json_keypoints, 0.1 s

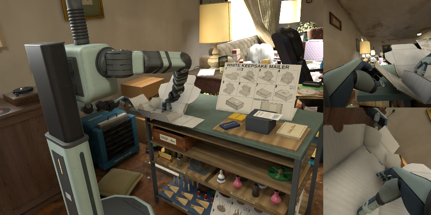R 525 -16 731, 2 3 -100, 18 98 3, 81, tips 13 -14 102, 18 86 105, 2 94 103, -11 91 102. L 430 200 778, 59 -65 -49, -80 -36 -48, 10, tips 13 -28 105, 18 -51 105, 3 -51 106, -11 -51 102. Base. Camera -503 -949 1283, 68 65 -35, 66 -74 -9
{"right": {"points": [523.1, -20.1, 850.6, 515.9, -65.9, 729.0, 534.3, 33.0, 732.3], "thumb": [13.3, -14.1, 101.9], "index": [17.5, 86.1, 105.2], "middle": [2.3, 94.1, 103.4], "ring": [-11.0, 90.6, 102.4]}, "left": {"points": [359.8, 277.9, 836.8, 418.3, 194.7, 771.3, 442.3, 205.6, 785.7], "thumb": [13.0, -28.1, 104.8], "index": [18.0, -50.7, 105.2], "middle": [3.2, -50.8, 105.5], "ring": [-10.7, -51.3, 102.0]}, "base": [0.0, 0.0, 0.000]}

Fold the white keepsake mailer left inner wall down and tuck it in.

{"right": {"points": [521.0, -23.4, 835.0, 512.0, -69.7, 714.4, 529.7, 25.8, 715.6], "thumb": [12.3, -6.5, 105.0], "index": [17.6, 87.0, 104.9], "middle": [3.3, 89.2, 105.4], "ring": [-10.9, 89.7, 102.5]}, "left": {"points": [371.2, 278.5, 847.6, 421.6, 192.6, 779.0, 445.8, 199.1, 795.1], "thumb": [13.1, -28.2, 104.8], "index": [18.2, -51.2, 105.3], "middle": [3.3, -50.8, 105.7]}}
